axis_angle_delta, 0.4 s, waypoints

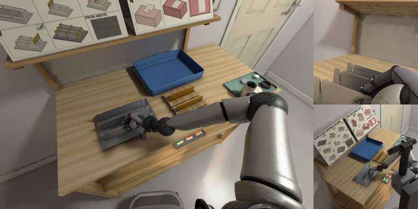R 412 117 60, -13 72 -68, 87 41 26, 0, tips 13 34 104, 19 44 105, 3 42 104, -10 40 101. Base. Head -4 53. Camera 125 -7 587, 60 -4 -80, -7 -100 0

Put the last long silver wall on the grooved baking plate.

position: 0.0 0.0 -0.6; rotation: 0.69 0.71 -0.13 2.6; thumb: -0.3 2.4 -1.2; index: -0.3 -1.7 -0.9; middle: 0.1 -0.4 -0.2; ring: 0.0 -0.5 -0.3
base: 0.0 0.0 0.0
